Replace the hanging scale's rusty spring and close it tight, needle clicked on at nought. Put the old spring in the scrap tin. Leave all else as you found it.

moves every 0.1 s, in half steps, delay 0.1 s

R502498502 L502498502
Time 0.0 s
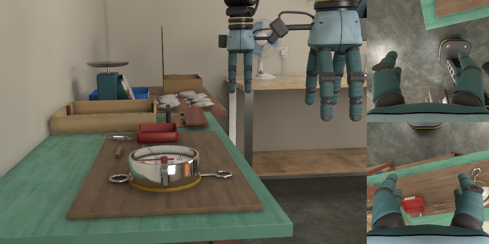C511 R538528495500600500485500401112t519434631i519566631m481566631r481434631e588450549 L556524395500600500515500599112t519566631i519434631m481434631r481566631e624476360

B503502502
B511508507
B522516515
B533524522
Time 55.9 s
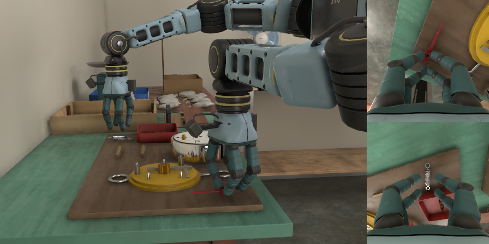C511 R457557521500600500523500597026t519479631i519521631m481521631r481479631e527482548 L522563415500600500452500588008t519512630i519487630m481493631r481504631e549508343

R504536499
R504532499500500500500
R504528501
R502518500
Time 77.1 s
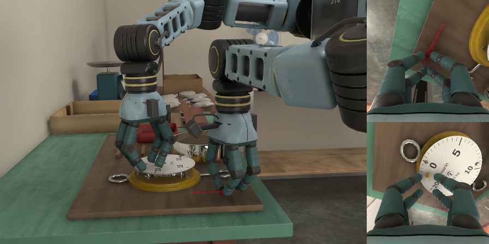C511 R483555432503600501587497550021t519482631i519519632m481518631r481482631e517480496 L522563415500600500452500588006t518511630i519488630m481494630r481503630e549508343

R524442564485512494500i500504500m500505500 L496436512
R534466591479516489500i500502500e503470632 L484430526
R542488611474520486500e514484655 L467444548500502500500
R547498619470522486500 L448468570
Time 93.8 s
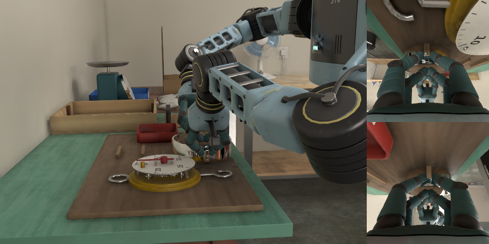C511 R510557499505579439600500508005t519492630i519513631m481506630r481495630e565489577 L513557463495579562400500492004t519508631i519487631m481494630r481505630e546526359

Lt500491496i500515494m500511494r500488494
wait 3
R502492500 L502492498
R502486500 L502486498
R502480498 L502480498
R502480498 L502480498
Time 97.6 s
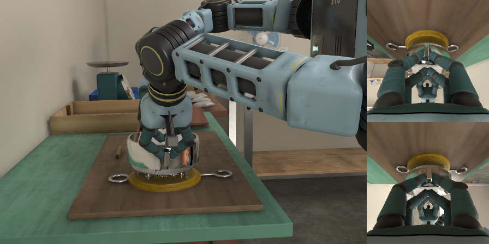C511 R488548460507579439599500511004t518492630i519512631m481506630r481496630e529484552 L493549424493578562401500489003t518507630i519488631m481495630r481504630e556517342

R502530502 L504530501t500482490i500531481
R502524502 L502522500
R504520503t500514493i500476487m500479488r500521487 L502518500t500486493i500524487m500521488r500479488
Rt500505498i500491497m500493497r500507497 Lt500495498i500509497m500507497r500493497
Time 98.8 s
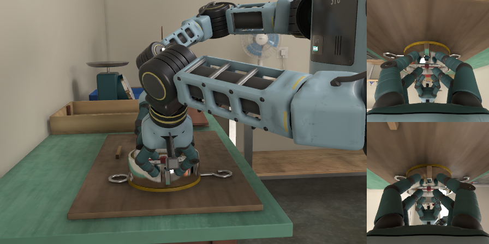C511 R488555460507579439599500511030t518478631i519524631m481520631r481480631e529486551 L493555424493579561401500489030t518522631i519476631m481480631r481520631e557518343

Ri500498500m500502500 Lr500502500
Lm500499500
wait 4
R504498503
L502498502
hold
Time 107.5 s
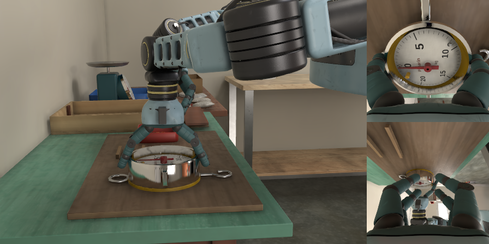C511 R496540488507579439599500511028t518478631i519522631m481522631r481478631e550483570 L491561442499600500600501499112t519583620i519417620m481417621r481583620e527500374

Lt500498501i500510506
hold
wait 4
L502504498498502500500t500499500i500505503m500504502r500496502
L502498498498500500500t499500500i500499500m500501500r500501500
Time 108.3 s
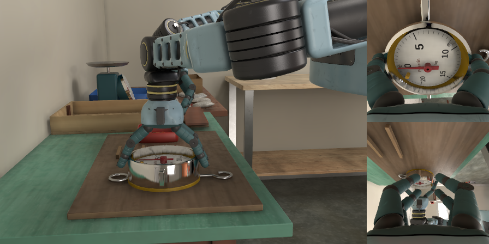C511 R496540488507579439599500511028t518478631i519522631m481522631r481478631e550483570 L491561442499600500600501496112t519583620i519417620m481417620r481583620e527500374

L502496498t500503498i500497498m500497498r500503498
L502494498500502498500t500506497i500495497m500494497r500505497
L504470499t500511492i500490493m500487491r500511492
L504444497t500511492
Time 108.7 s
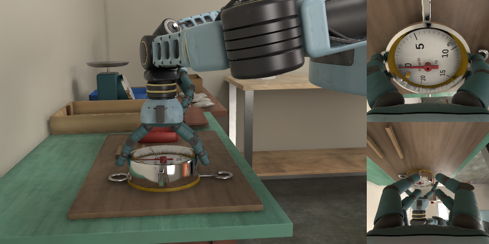C511 R496540488507579439599500511028t518478631i519522631m481522631r481478631e550483570 L491560442500600500600500496112t519586619i519413618m481414619r481586619e527500374

L508420489t500507495m500493495r500507495
L513412478i500498498m500498498
L526418453
L540426431
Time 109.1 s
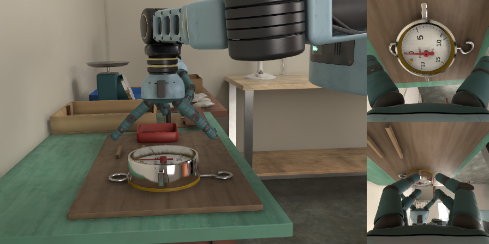C511 R496540488507579439599500511028t518478631i519522631m481522631r481478631e550483570 L492547440500600500600500496112t519595612i519405613m481405612r481595613e527494372

L548434414
L553438406
L553442406
L550446412
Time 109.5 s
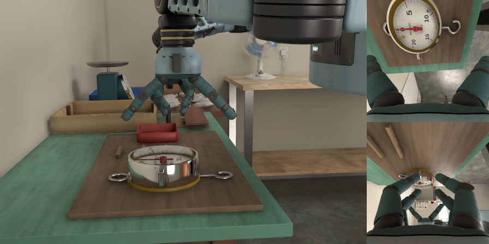C511 R496540488507579439599500511028t518478631i519522631m481522631r481478631e550483570 L500535425499600501600501496112t519595613i519405613m481407614r481595613e533489358

L542454425
L534464442
L521480464
hold
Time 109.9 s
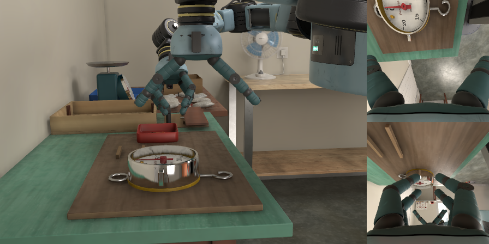C511 R496540488507579439599500511028t518478631i519522631m481522631r481478631e550483570 L507527412499600500600501496112t519595613i519405613m481407614r481595613e541486346

hold
hold
hold
L504498499
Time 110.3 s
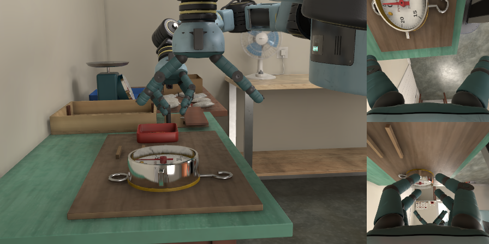C511 R496540488507579439599500511028t518478631i519522631m481522631r481478631e550483570 L508526411500600500600500496112t519595613i519405613m481407614r481595613e543486345

hold
hold
hold
hold
hold
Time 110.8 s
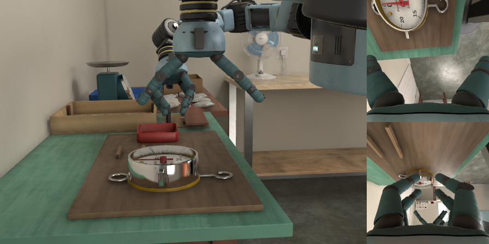C511 R496540488507579439599500511028t518478631i519522631m481522631r481478631e550483570 L508526411500600500600500496112t519595613i519405613m481407614r481595613e543486345

hold
hold
hold
hold
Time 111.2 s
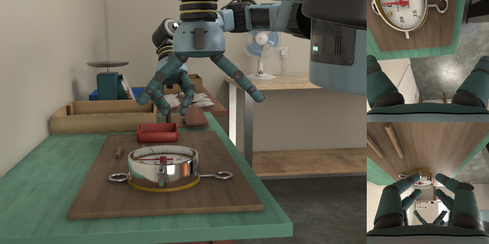C511 R496540488507579439599500511028t518478631i519522631m481522631r481478631e550483570 L508526411500600500600500496112t519595613i519405613m481407614r481595613e543486345

done
